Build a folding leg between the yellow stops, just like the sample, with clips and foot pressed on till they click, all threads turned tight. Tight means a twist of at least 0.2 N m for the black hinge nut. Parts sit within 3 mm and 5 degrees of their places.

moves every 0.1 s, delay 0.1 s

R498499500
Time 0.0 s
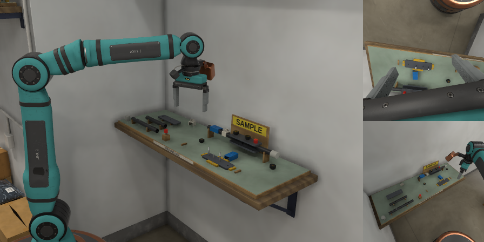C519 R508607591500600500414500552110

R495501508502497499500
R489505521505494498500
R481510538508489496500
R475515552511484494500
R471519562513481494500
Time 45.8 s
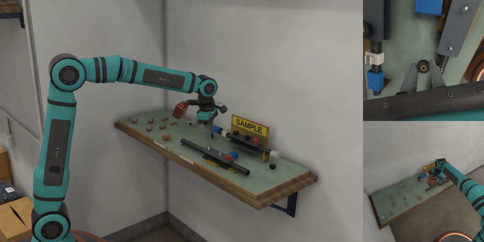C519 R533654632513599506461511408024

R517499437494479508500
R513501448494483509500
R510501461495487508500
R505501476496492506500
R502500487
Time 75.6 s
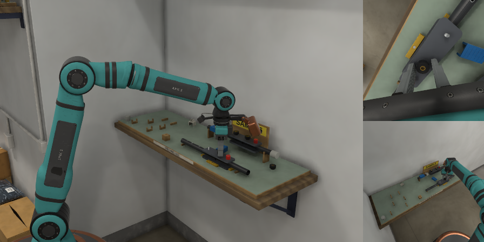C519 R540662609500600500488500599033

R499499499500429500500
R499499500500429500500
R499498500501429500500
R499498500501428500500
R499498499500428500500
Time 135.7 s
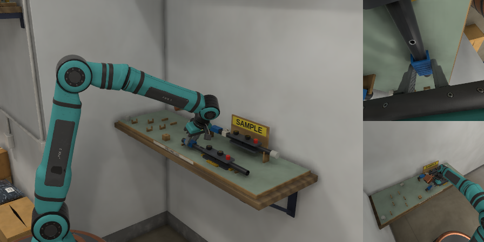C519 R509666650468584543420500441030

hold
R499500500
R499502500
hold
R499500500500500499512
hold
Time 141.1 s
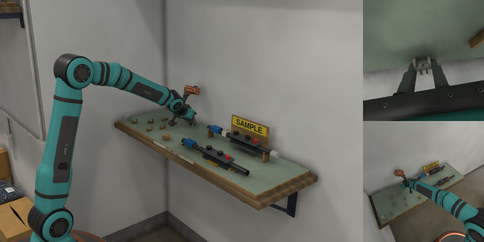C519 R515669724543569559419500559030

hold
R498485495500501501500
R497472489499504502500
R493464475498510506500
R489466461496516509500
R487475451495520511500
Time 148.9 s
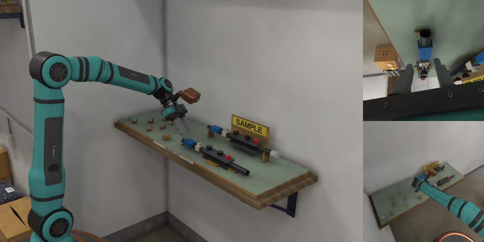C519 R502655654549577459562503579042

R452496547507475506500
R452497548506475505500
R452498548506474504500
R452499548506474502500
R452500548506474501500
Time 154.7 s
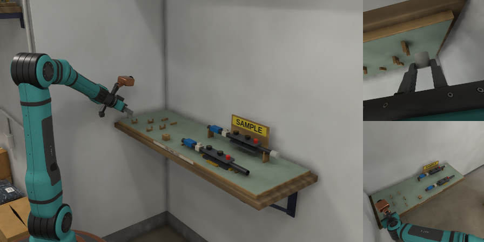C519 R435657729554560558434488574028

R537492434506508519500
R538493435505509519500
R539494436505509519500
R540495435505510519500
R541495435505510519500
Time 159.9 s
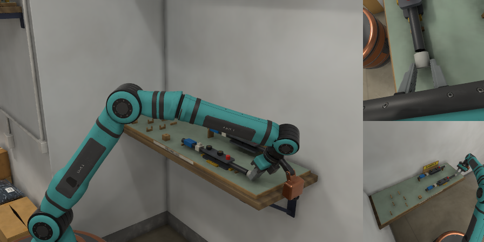C519 R568669571467583545580499560028

R493499507
R492498508
R492498509
R492498508
R492499509
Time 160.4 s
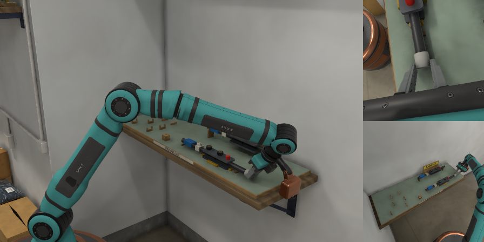C519 R565669574466582546580500560028

R492499508
R493499509
R493499508
R494499506
hold
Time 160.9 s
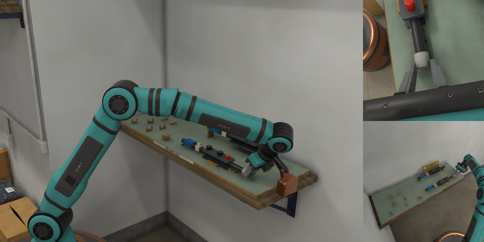C519 R563668577467583545580499559028

hold
hold
R498499502
R501499500501498501500
R502499499
R502499498
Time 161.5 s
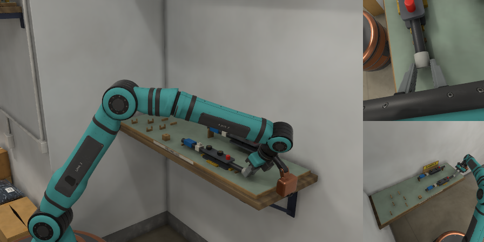C519 R564668577467583545580500560028

R501499497500499500500
hold
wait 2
R499499500
R498499500500500500514
hold
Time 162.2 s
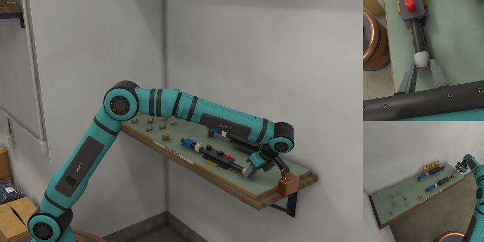C519 R564668577466582545579500561028

hold
hold
hold
hold
R502488497
R504476492499500499500
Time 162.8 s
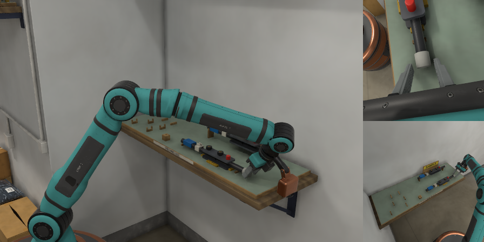C519 R564668577466582545579500561042

R504462486495500496500
R501455481491500493538
R497453478486500489500
R493456477483500487500
R491459478482500486500
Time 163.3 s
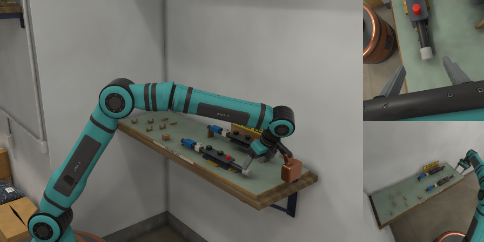C519 R565655571472589537580500561080

R490463479482500486500
R491469482484500488500
R493476486487500490500
R495485491
R497492495
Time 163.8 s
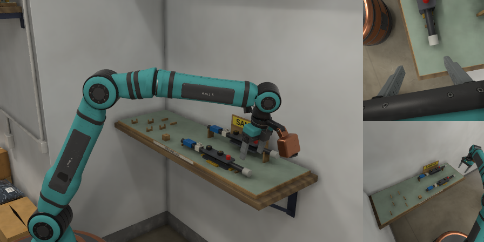C519 R562642563488598516580500561080

hold
hold
hold
hold
hold
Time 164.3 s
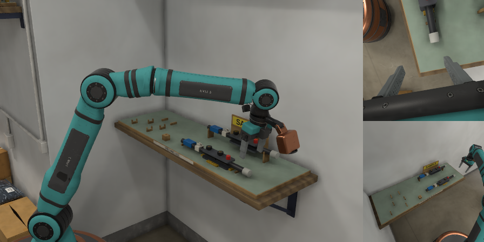C519 R562641563489598515580500561080

hold
hold
hold
hold
hold
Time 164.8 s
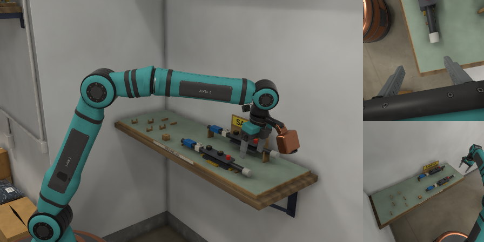C519 R562641563489598515580500561080

done
